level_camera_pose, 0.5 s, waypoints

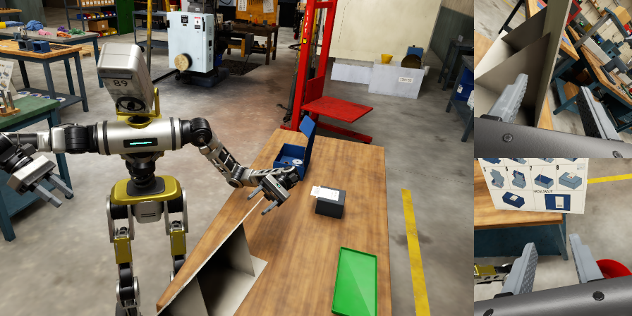R -449 551 774, 75 64 -14, -18 0 -98, 40. L 102 698 981, -65 14 -75, -70 -49 51, 60. Base. Camera 887, 2 47 88, 100 -4 0
R388638443575564486482500402040 L525675495435514425430451551060 B500500500

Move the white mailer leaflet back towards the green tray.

L515676481445512417424451543060
